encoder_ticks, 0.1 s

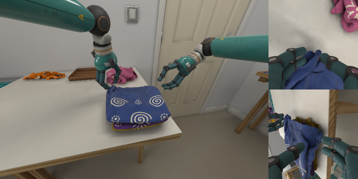R joints 56 44 -34 46 -69 84 -92, 560 -234 875, 0 78 -62, 1 -62 -78, 33, tips 0 -26 146, 12 24 147, -12 24 147. L joints 88 21 -79 58 -105 68 2, 605 2 874, 27 -5 -96, 54 -82 20, 27, tips 0 23 145, 12 -22 146, -12 -22 147. Torso joints 487. Base. Head -12 30. Camera 197 -19 1069, 85 -18 -50, -21 -98 0
2687,2554,1660,2575,1266,3009,999,33,0,-26,146,12,24,147,-12,24,147,3047,2290,1149,2704,857,2827,2069,27,0,23,145,12,-22,146,-12,-22,147,487,0,0,2048,1912,2390

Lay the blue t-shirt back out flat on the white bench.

2692,2580,1653,2607,1255,3014,1027,36,0,-27,146,12,26,147,-12,26,147,3034,2289,1157,2693,868,2812,2048,28,0,23,145,12,-21,146,-12,-22,147,487,0,0,2048,1911,2390
